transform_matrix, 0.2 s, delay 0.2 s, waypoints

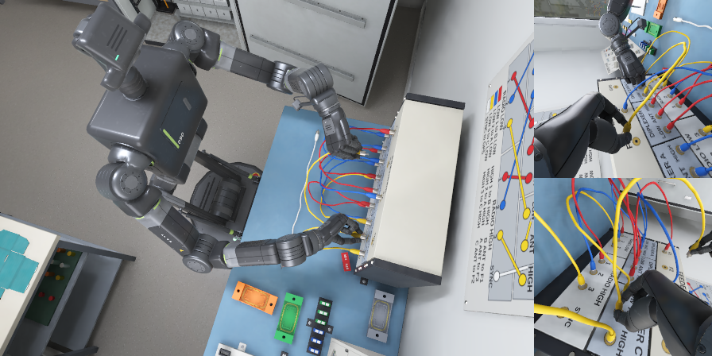R 626 -148 183, 89 1 -45, -1 100 0, 2, tips 15 34 124, 17 58 126, 7 45 63, -10 43 56, -22 41 51. L 562 45 323, 77 3 -64, -4 100 0, 3, tips 13 -34 125, 16 -58 126, 7 -45 64, -10 -43 57, -21 -41 52. Base. Camera 529 -346 1150, -21 29 -93, 95 29 -12
right matrix: -0.446 -0.007 0.895 0.626 -0.003 1.000 0.006 -0.148 -0.895 -0.001 -0.446 0.183; gripper: 0.002; thumb: 0.015 0.034 0.124; index: 0.017 0.058 0.126; middle: 0.007 0.045 0.063; ring: -0.010 0.043 0.056; little: -0.022 0.041 0.051
left matrix: -0.643 -0.037 0.765 0.562 -0.021 0.999 0.030 0.045 -0.766 0.003 -0.643 0.323; gripper: 0.003; thumb: 0.013 -0.034 0.125; index: 0.016 -0.058 0.126; middle: 0.007 -0.045 0.064; ring: -0.010 -0.043 0.057; little: -0.021 -0.041 0.052
base: 0.000 0.000 0.000

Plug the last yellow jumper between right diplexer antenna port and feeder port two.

right matrix: -0.451 -0.006 0.893 0.631 -0.004 1.000 0.005 -0.149 -0.893 -0.001 -0.451 0.186; gripper: 0.001; thumb: 0.016 0.060 0.114; index: 0.020 0.034 0.115; ring: -0.011 0.043 0.057; little: -0.021 0.040 0.052
left matrix: -0.643 -0.037 0.765 0.562 -0.021 0.999 0.030 0.044 -0.765 0.003 -0.644 0.323; gripper: 0.000; thumb: 0.016 -0.043 0.123; index: 0.018 -0.048 0.123; middle: 0.007 -0.045 0.063; ring: -0.011 -0.043 0.056
